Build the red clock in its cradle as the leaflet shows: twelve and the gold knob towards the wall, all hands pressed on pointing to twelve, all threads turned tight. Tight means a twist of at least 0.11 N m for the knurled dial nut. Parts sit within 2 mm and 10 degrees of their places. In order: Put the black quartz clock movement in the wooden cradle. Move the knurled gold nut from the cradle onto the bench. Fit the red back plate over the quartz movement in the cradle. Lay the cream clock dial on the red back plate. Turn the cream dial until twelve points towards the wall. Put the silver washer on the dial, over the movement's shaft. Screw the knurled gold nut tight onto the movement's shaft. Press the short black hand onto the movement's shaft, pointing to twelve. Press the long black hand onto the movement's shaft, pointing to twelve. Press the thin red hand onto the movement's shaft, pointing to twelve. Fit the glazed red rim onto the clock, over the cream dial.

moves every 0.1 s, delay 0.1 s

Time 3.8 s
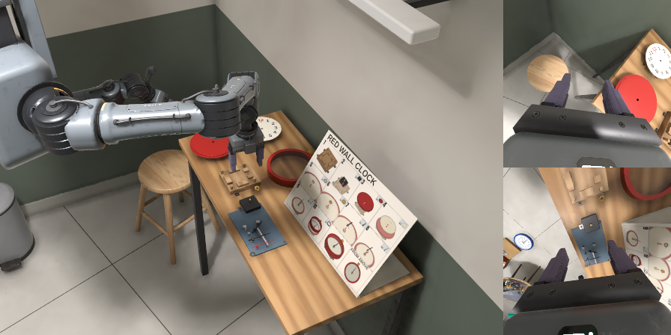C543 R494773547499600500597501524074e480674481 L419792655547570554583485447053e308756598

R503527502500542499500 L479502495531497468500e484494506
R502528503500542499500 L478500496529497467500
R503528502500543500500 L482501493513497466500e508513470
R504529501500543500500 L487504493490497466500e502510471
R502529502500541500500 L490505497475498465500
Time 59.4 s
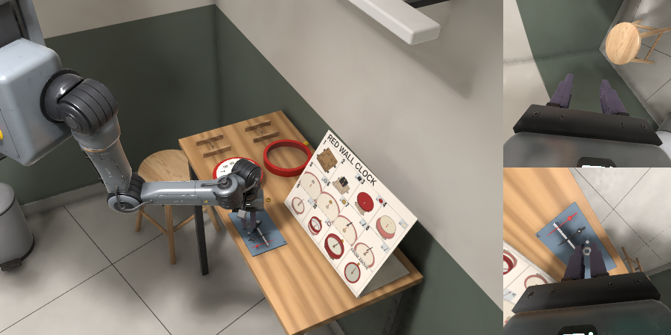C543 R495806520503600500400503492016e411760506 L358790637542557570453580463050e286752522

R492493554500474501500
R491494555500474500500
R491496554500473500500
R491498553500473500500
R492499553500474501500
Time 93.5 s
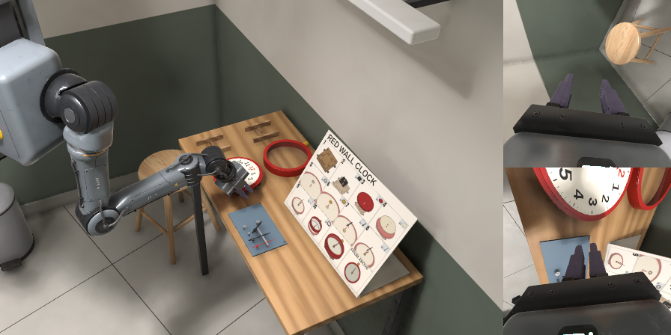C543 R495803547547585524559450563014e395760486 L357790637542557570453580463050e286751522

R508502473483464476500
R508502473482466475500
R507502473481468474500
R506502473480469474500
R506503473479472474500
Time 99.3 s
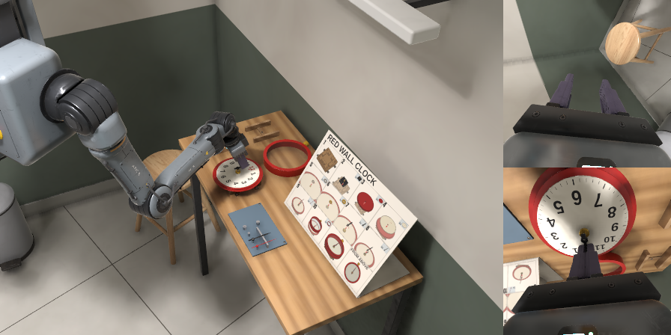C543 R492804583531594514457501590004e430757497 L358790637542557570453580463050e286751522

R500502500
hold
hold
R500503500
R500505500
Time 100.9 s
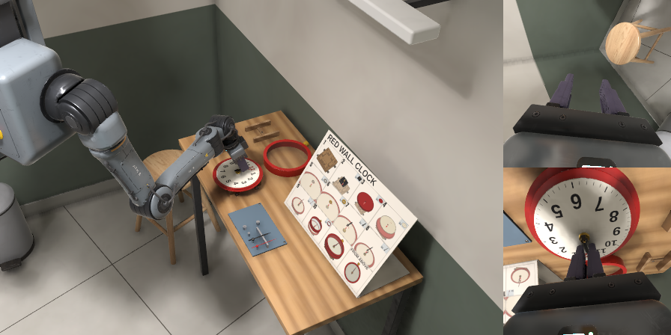C543 R492807583532594514457501590017e430757497 L358790637542557570453580463050e286751522

hold
hold
R498499499499500503500
R495499497496500509500
R492500497494500514500
R491501496493501515500
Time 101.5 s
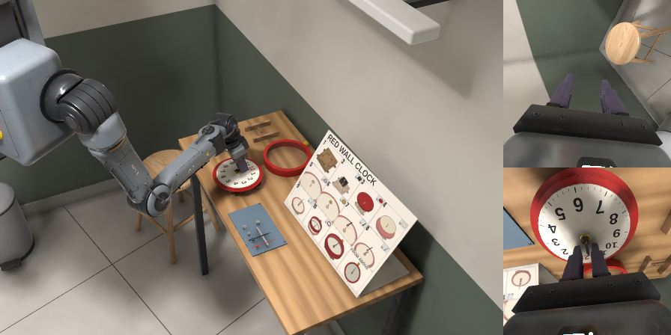C543 R490807582523597510457501590019e428758500 L357790637542557570453580463050e286751522

R491501496493501514500
R492501496494500514500
R494501497496500510500
R497501499498500504500
R499501499499500501500
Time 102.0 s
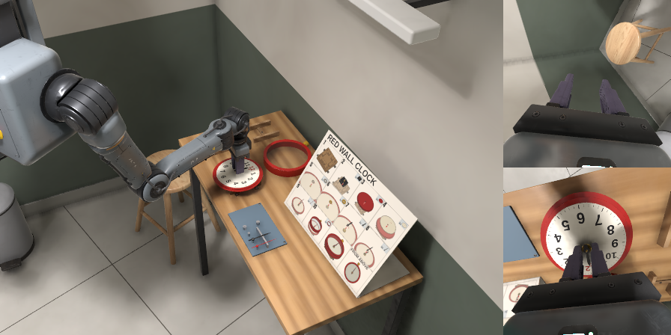C543 R486807581500600501458500591019e425756514 L358790637542557570453580463050e286751522

hold
hold
R500500500500500500481
hold
hold
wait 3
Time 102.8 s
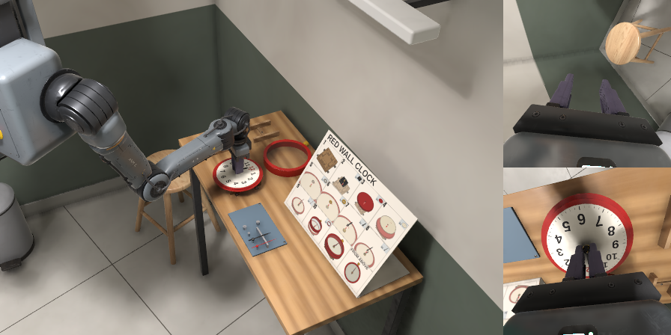C543 R486808581500600500457500591011e425756514 L358790637542557570453580463050e286751522

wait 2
R500503500
R500506500
R500508500
R500510500
R500511500
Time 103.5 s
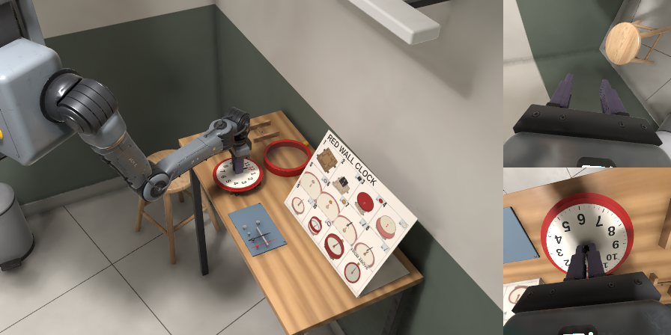C543 R486808581500600500457500590011e425756514 L358790637542557570453580463050e286751522

R500510500
R500504500
R500499500500500499510
R500498500500500500509
R500498500
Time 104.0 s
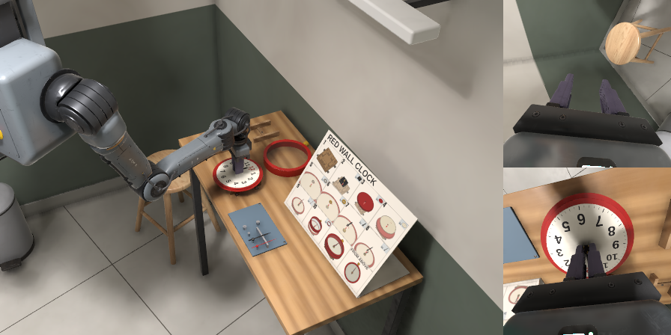C543 R486808581500600499457500590011e425756514 L358790637542557570453580463050e286752522

R500498500
hold
hold
hold
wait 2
R500491499
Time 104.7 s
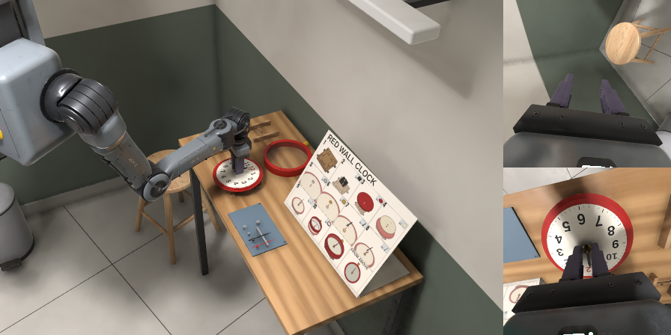C543 R486808581499600500457500590020e425756514 L358790637542557570453580463050e286751522

R501484498500500499496
R502487492
R503495484501500499500
R505499471501500499500
R508500460501500498500
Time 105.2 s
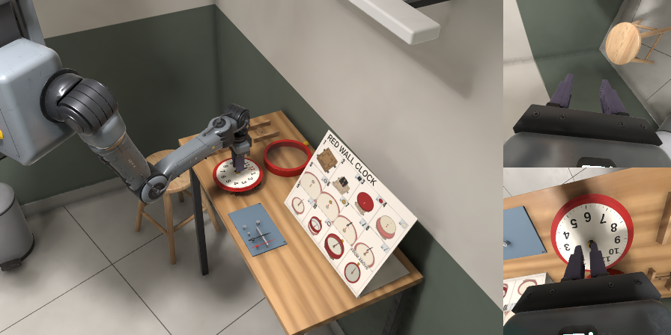C543 R487803577501600500457500590016e424757512 L358790637542557570453580463050e286751522

R511501452501500498500
R511501449501500498500
R511502448501500497500
R511503447501500497500
R511504447501500497500
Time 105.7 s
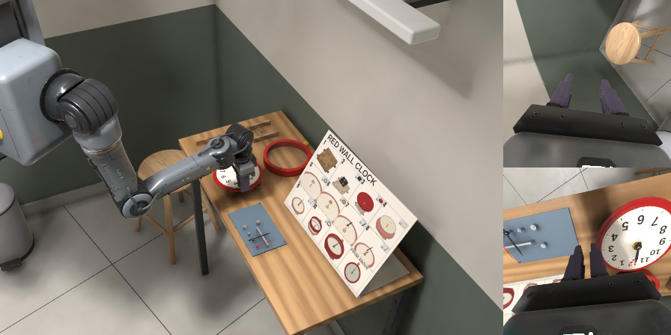C543 R492803551505600503457499590016e414760501 L358790637542557570453580463050e286751522

R511505448501500497500
R511506449501500497500
R511506450501501497500
R510505456500500497500
R507506465500500498500
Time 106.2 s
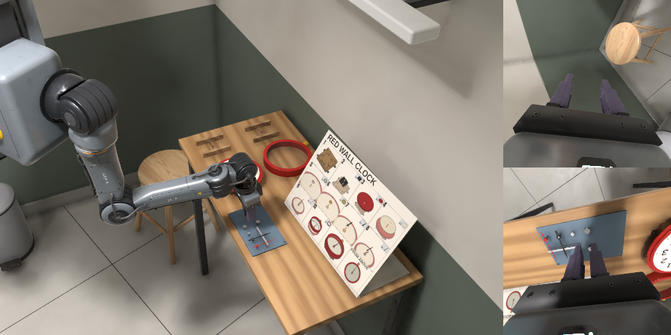C543 R498806522511599506458499591016e405761497 L358790637542557570453580463050e286751522

R505510476
R503513486
R502509493
hold
hold
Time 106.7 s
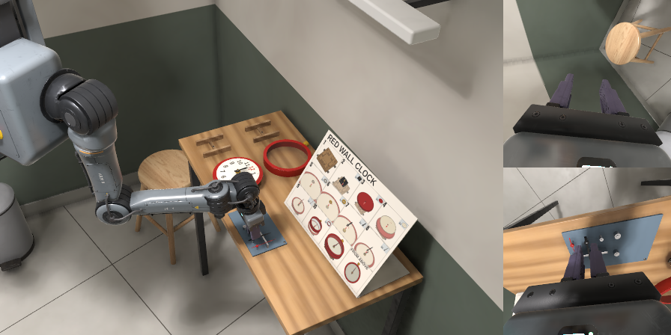C543 R500810510512599506458500591016e404761497 L358790637542557570453580463050e286751522

hold
hold
R500506501
R500511502
R500511502
R501509501
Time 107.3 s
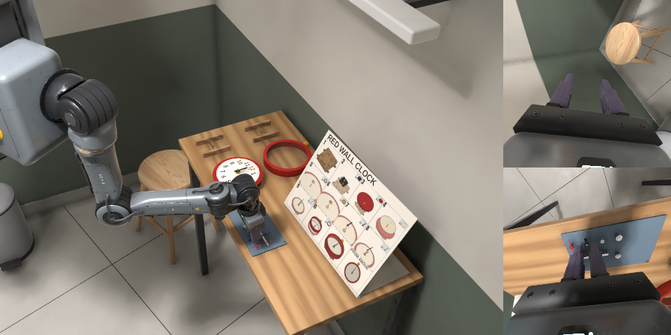C543 R500813511512599506458500591016e405761496 L358790637542557570453580463050e286751522

R501506500
hold
hold
R499500500500500500484
hold
hold
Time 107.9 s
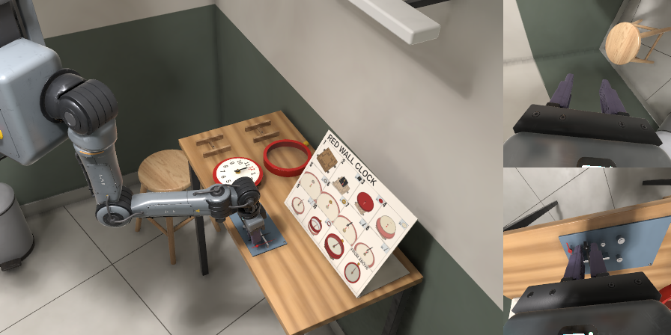C543 R501815511512599506458500591016e405761495 L358790637542557570453580463050e286751522

hold
hold
hold
hold
hold
R500490501
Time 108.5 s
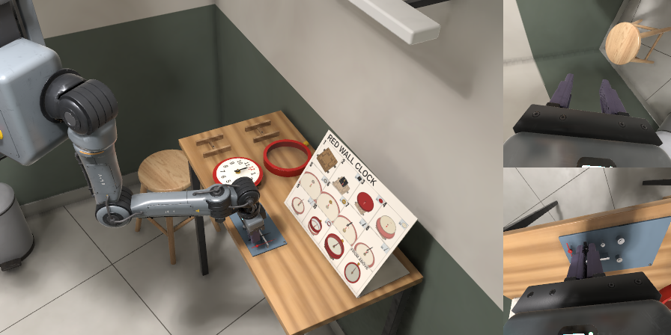C543 R500816511512599506458500591009e405761495 L358790637542557570453580463050e286751522

R500481502
R500483507
R498489513
R495491525
R493490536
